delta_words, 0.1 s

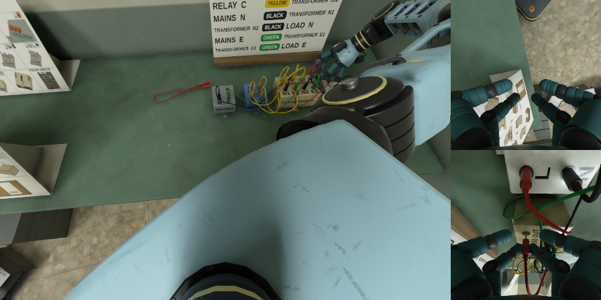R 359 496 524, -51 86 -2, 9 4 -99, 32, tips 19 -24 109, 19 24 109, -19 11 129, -19 -11 130. L -515 269 42, 0 100 0, -14 0 -99, 32, tips 19 24 109, 19 -24 109, -19 -17 131, -19 17 131. Base. Head -40 68. Camera 594, 0 92 38, 100 0 0

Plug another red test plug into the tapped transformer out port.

R left 2 up 3 tipaway 0i500500500m500484493r500517492 L away 1 tipaway 0 close 1t500500500i500500500m500501500r500499500 B500500500
